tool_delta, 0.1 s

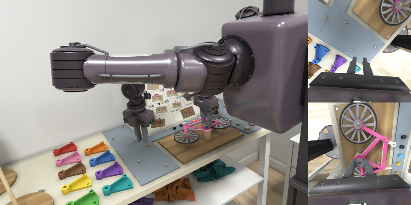R 170 478 889, 0 100 0, -47 0 88, 28. L -104 446 752, 0 100 0, 85 0 -52, 19. Base. Camera 1376, -5 37 93, 99 13 0

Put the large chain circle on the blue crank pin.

R500501505500500500472 L500500500 B500500500
